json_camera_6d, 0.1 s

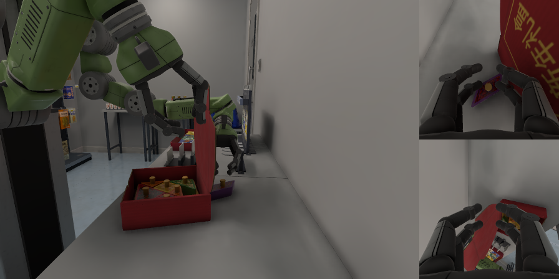R -39 -34 386, 44 76 48, -85 52 -5, 24, tips 18 -20 146, 18 20 147, -18 20 147, -18 -20 146. L 39 84 670, -4 81 -59, -100 -2 4, 24, tips 18 20 147, 18 -20 147, -18 -20 146, -18 20 147. Base. Camera 1083, 1 -97 -23
{"right": {"position": [-0.039, -0.034, 0.386], "rotation": [0.288, 0.386, -0.876, -0.853, 0.519, -0.051], "gripper": 0.024, "thumb": [0.018, -0.020, 0.146], "index": [0.018, 0.020, 0.147], "middle": [-0.018, 0.020, 0.147], "ring": [-0.018, -0.020, 0.146]}, "left": {"position": [0.039, 0.084, 0.670], "rotation": [-0.021, -0.586, -0.810, -0.999, -0.017, 0.038], "gripper": 0.024, "thumb": [0.018, 0.020, 0.147], "index": [0.018, -0.020, 0.147], "middle": [-0.018, -0.020, 0.146], "ring": [-0.018, 0.020, 0.147]}, "base": [0.000, 0.000, 0.000]}

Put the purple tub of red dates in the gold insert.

{"right": {"position": [-0.039, -0.034, 0.387], "rotation": [0.288, 0.386, -0.877, -0.853, 0.519, -0.051], "gripper": 0.024, "thumb": [0.018, -0.020, 0.146], "index": [0.018, 0.020, 0.146], "middle": [-0.018, 0.021, 0.147], "ring": [-0.018, -0.020, 0.146]}, "left": {"position": [0.040, 0.086, 0.671], "rotation": [-0.023, -0.587, -0.809, -0.999, -0.014, 0.038], "gripper": 0.024, "thumb": [0.018, 0.020, 0.147], "index": [0.018, -0.020, 0.147], "middle": [-0.018, -0.020, 0.146], "ring": [-0.018, 0.021, 0.147]}, "base": [0.000, 0.000, 0.000]}
